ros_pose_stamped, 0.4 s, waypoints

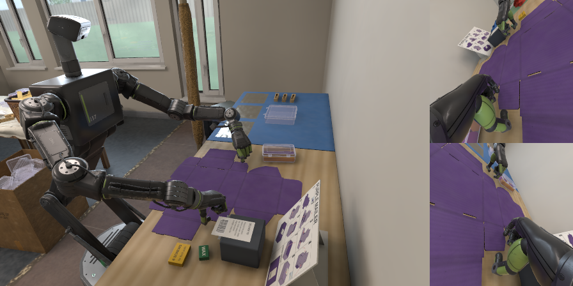R 643 -178 15, 18 9 -98, 45 88 16, 26, tips 16 18 106, 16 76 108, 6 43 74, -10 40 66, -21 39 60. L 648 188 17, 18 -10 -98, -44 88 -17, 26, tips 16 -19 106, 16 -76 107, 6 -44 74, -10 -40 66, -21 -39 60. Base. Camera 904 -820 658, -31 83 -46, 95 31 -8
right_pose: {position: {x: 0.6431, y: -0.1777, z: 0.0154}, orientation: {x: 0.240, y: 0.966, z: 0.066, w: 0.076}}
right_gripper: {position: 0.0262}
right_thumb: {thumb_x: 0.0157, thumb_y: 0.0183, thumb_z: 0.1064}
right_index: {index_x: 0.0162, index_y: 0.0755, index_z: 0.1077}
right_middle: {middle_x: 0.0062, middle_y: 0.0435, middle_z: 0.0743}
right_ring: {ring_x: -0.0099, ring_y: 0.0399, ring_z: 0.0663}
right_little: {little_x: -0.0209, little_y: 0.0391, little_z: 0.0597}
left_pose: {position: {x: 0.6481, y: 0.1877, z: 0.0169}, orientation: {x: -0.231, y: 0.967, z: -0.069, w: 0.077}}
left_gripper: {position: 0.0262}
left_thumb: {thumb_x: 0.0163, thumb_y: -0.0185, thumb_z: 0.1061}
left_index: {index_x: 0.0162, index_y: -0.0756, index_z: 0.1072}
left_middle: {middle_x: 0.0063, middle_y: -0.0438, middle_z: 0.0743}
left_ring: {ring_x: -0.0100, ring_y: -0.0402, ring_z: 0.0659}
left_little: {little_x: -0.0215, little_y: -0.0390, little_z: 0.0596}
base: {forward: 0.0000, left: 0.0000, turn_left: 0.000}

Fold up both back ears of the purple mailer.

right_pose: {position: {x: 0.6426, y: -0.1708, z: -0.0001}, orientation: {x: 0.240, y: 0.966, z: 0.066, w: 0.076}}
right_thumb: {thumb_x: 0.0158, thumb_y: 0.0190, thumb_z: 0.1062}
right_index: {index_x: 0.0158, index_y: 0.0756, index_z: 0.1077}
right_middle: {middle_x: 0.0061, middle_y: 0.0435, middle_z: 0.0740}
right_ring: {ring_x: -0.0100, ring_y: 0.0399, ring_z: 0.0658}
right_little: {little_x: -0.0208, little_y: 0.0390, little_z: 0.0594}
left_pose: {position: {x: 0.6451, y: 0.1850, z: -0.0021}, orientation: {x: -0.231, y: 0.967, z: -0.069, w: 0.077}}
left_gripper: {position: 0.0264}
left_thumb: {thumb_x: 0.0162, thumb_y: -0.0183, thumb_z: 0.1061}
left_index: {index_x: 0.0159, index_y: -0.0758, index_z: 0.1072}
left_middle: {middle_x: 0.0063, middle_y: -0.0438, middle_z: 0.0745}
left_ring: {ring_x: -0.0099, ring_y: -0.0402, ring_z: 0.0662}
left_little: {little_x: -0.0213, little_y: -0.0390, little_z: 0.0596}
